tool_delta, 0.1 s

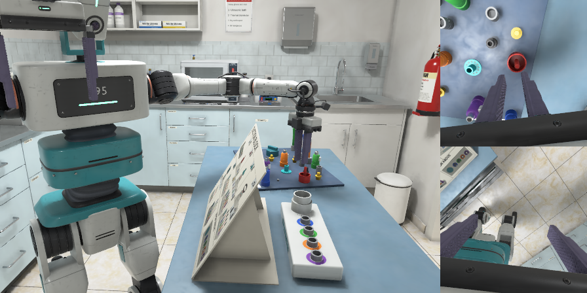R -310 90 593, 0 100 0, -78 0 -62, 128. L 305 393 1112, 0 100 0, 44 0 -90, 28. Base. Camera 495, 0 30 95, 100 -1 0

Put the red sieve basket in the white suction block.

R500500500 L503501503
